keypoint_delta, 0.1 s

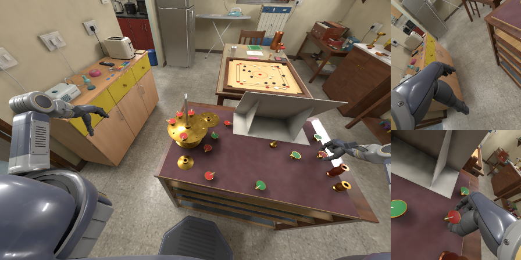R 646 578 334, -17 98 6, 30 -1 95, 22, tips 15 21 124, 15 70 126, 7 45 63, -10 42 57, -22 41 51. L -460 455 426, 0 100 0, -12 0 -99, 96, tips 15 12 123, 21 -106 124, 4 -106 125, -13 -107 122, -28 -104 102. Base. Head 12 49. Camera 1439, 0 76 65, 100 0 0

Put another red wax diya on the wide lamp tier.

R499489500505499514496500485t501514497i502486497m500500500r500501499l500500500 L500500500 B500500500
